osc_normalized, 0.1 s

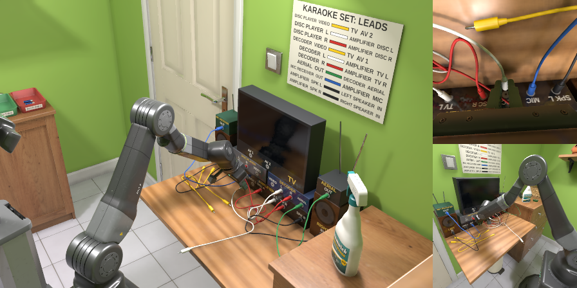R 729 -25 841, 47 -12 -87, 25 97 0, 11. Base. Camera -393 -850 1822, 66 57 -49, 65 -76 -1

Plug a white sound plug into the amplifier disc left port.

[0.000, 0.000, 0.000, 0.000, 0.000, 0.000, 1.00, 0.000, 0.000, 0.000]
